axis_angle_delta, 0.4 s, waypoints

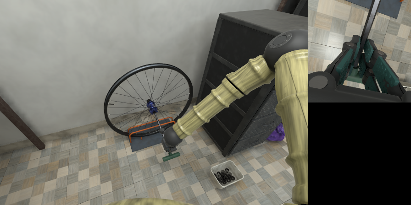R 604 -16 257, 34 7 -94, 42 -90 9, 11. Base. Head 7 42. Camera 134 9 1028, 74 9 -67, 12 -99 0

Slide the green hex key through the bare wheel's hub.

position: 0.2 0.2 7.2; rotation: -0.44 0.90 -0.01 16.7; gripper: 0.1
base: 0.0 0.0 0.0
head: 0.2 0.0
